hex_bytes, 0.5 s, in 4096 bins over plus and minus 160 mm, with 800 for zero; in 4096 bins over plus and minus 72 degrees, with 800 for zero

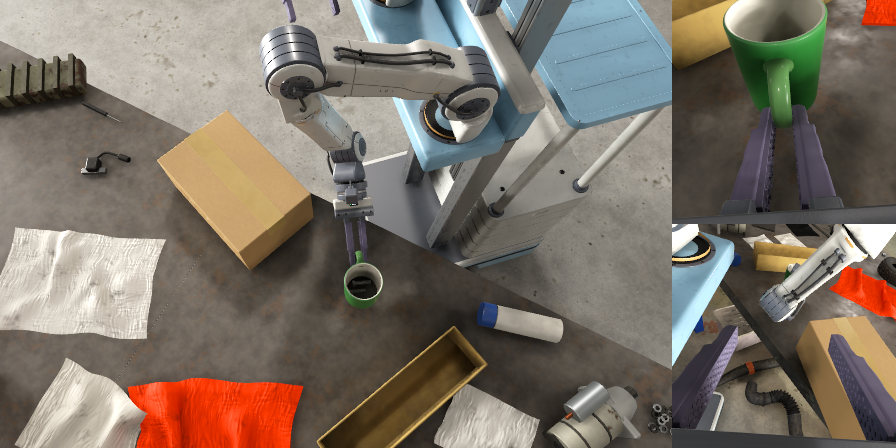R -46 703 726, 26 45 -85, -92 -16 -36, 80. L 45 987 306, 10 52 -85, -99 0 -12, 14. Camera 1066, 0 93 37, 100 0 0

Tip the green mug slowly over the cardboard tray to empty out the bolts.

800800800800800800000C0588EA6894A7F1704FFF
